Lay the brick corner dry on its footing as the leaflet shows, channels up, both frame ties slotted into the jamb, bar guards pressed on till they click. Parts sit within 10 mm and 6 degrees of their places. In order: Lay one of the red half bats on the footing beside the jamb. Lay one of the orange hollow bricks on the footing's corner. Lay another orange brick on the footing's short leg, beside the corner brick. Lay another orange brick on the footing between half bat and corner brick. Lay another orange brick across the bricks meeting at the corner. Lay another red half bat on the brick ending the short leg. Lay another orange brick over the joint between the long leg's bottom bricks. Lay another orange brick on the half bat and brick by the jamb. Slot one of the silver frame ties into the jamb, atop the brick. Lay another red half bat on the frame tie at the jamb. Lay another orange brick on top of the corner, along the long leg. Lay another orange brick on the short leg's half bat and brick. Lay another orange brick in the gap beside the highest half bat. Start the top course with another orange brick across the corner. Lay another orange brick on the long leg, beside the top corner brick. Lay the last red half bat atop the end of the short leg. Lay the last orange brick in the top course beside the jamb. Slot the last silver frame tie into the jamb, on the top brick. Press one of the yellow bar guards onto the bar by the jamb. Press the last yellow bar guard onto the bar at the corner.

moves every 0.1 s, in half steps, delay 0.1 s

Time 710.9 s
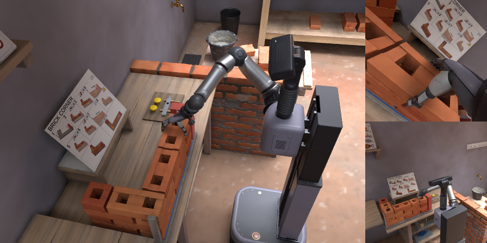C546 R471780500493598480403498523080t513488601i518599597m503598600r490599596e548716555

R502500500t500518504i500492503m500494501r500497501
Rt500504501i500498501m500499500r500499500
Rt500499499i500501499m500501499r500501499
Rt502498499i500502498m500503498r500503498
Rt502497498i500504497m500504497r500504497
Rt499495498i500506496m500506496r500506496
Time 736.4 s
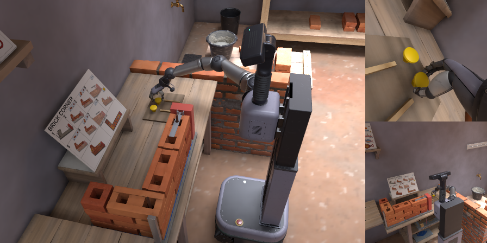C546 R440824609500600500401500487035t513514604i520562605m505562605r492534553e532759602

R500494498r500500498
R500492498r500500498
R502488498
R502484498t504537487m499482493r500500498
R502478498
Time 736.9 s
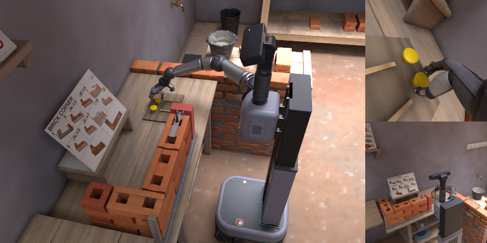C546 R440823609500600500401500487035t512513604i521561606m506562605r492534550e533758602

R500476498
R500474498t505537487r500501499
R502466494
R501450488500502500500
R498428468500510500500r500501499
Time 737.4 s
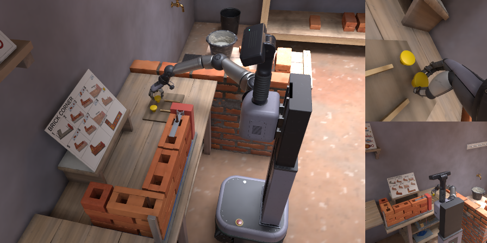C546 R439819609500600500401500487035t513513604i521561606m505561605r492535548e533755603

R497412440500522500500e508436500
R493402412500530500500e506424492
R494398394500536500500e499418482
R500398388500538500500e497416474
R508400385500538500500e494416468
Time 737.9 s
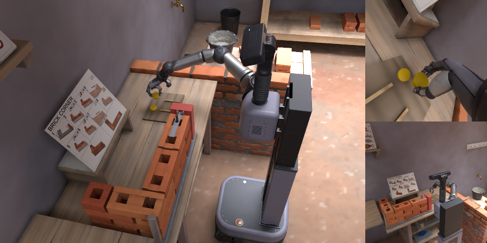C546 R438801595500600500400500503035t513513604i520561606m505561605r492536547e534740601

R516404383500538500500e496420464
R526406382500536500500e496424460
R534410380500536500500e498426458
R542412382500534500500e499428454
R548416381500532500500e499430450
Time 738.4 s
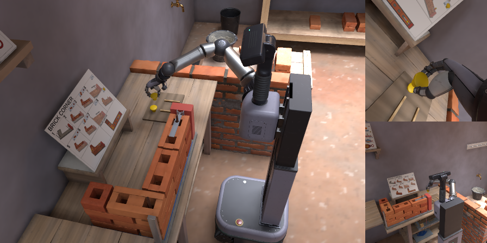C546 R442783572500600500404500528035t513513604i520561606m505561605r492536547e534725593

R554418381500532500500e501432446
R558420381500530500500e501436442
R562424382500530498500
R568426382500528498500
R572430384500526498500
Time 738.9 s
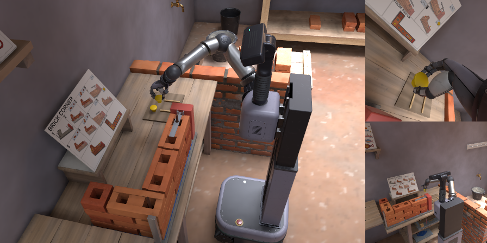C546 R453767549500600500412500548035t513513604i520561606m505561605r492536547e534712582

R576432384500526500500e510446427
R576432386500526500500t506537487i497481494e510450425
R578438386500526500500e510454421
R576444386500524498500e512456417
R567470402500520498500e506468428
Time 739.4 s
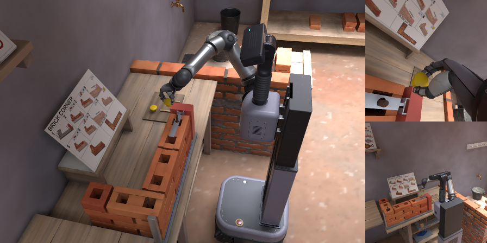C546 R467754526499600500423500563035t515513605i520561605m505561605r492536547e536701567

R544506433502514498500e499484450
R524526465t502538487m500484494
R509526487
hold
Rt501537487
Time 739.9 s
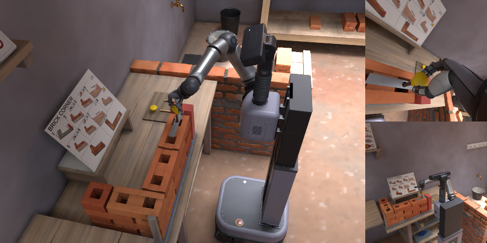C546 R475754515500600501428500569035t516513605i519561605m505561605r492536547e536699560

hold
hold
hold
hold
R498508500t501537487
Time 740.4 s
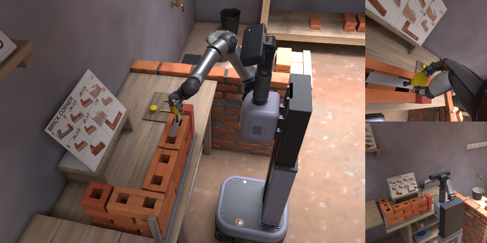C546 R475755515501600501428500569035t515513605i519561605m505561605r492536547e536700560

R496516500
R496524500
R496526500
R498522500
R500518498
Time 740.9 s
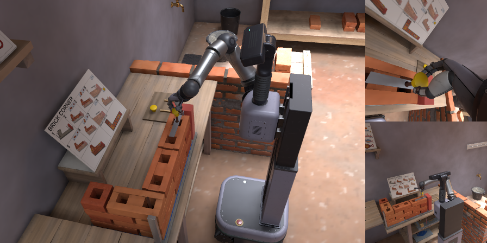C546 R474759516501600500428500569035t513513605i519561605m505561605r492536547e535700560

hold
hold
hold
hold
R500510498
R500518498
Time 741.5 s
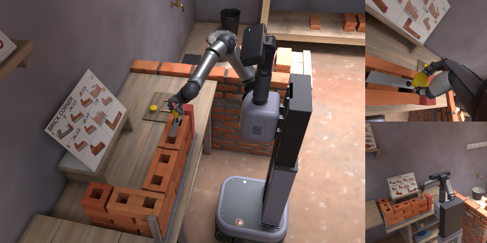C546 R474760516500600501428500569035t513513605i519561605m505561605r492536547e534700559

R502528500
R502530498e488510505
R502530498
R500528498
R500528498
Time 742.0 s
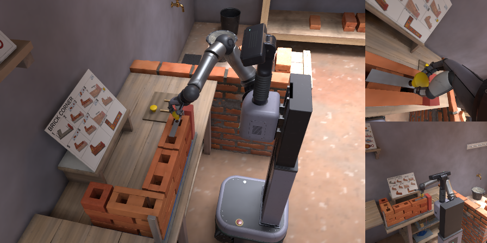C546 R474764516499600500428499569035t512513604i520561605m505562605r492536547e533701560

R500526498500500498500
R500518498
R500510498
R500502498
R500494498
R500488498
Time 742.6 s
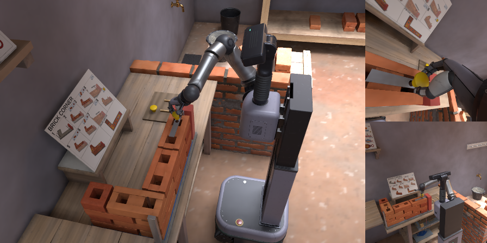C546 R474764516500600500428500569035t512514604i520561605m505562605r492536547e533701560

R500484498
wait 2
R502486498
hold
Rm500482493
hold
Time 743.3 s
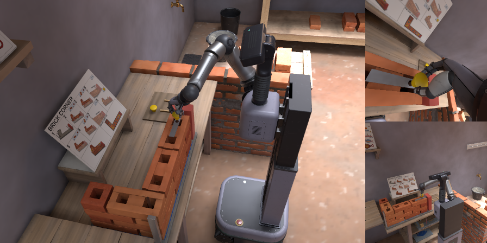C546 R474764516501600500428500569035t512514605i519561605m506562605r492536547e534701560

Rt502520496i499490498m500490497
Rt500501500i500501500m499500500
Rt500499500i500502500m499501500
Rt500497500i500504500m500503500
Rt500492500i500508500m500508500r500499502
Rt500487500i500514500m500515500r500499504
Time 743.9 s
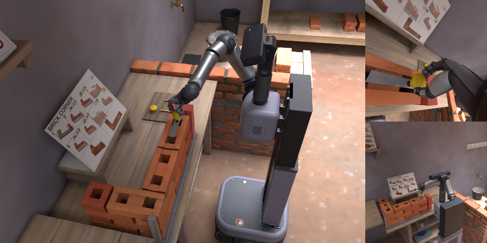C546 R474762516500600500428500569042t512511605i519565605m505565606r492535548e534701560

Rt500490500m500512500r500499505
Rt500495500r500499505
Rr500499504
R500500498
hold
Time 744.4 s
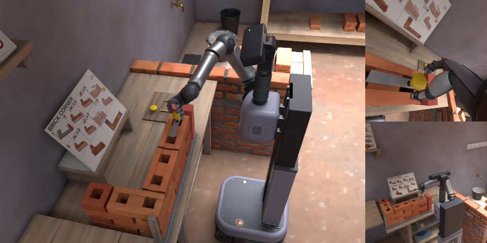C546 R474762516500600500428500569062t512501605i520577605m505577606r492534555e534701560

Rr500500501
R500486500
R500464502
R499454522500498500500e517496523
R499462558500496500500e525502553
R495490594500494500500e529512583
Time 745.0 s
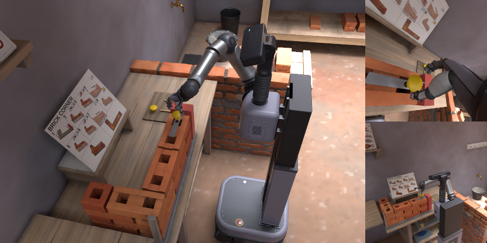C546 R474757518500600500427500569062t512502605i520577605m505577606r492534555e536700562

R495522620500492500500e531522598
R493546631500490500500e532532604
R493560633500490500500e534540604
R493564631500490500500e537548600
R495564630500490500500e539552594
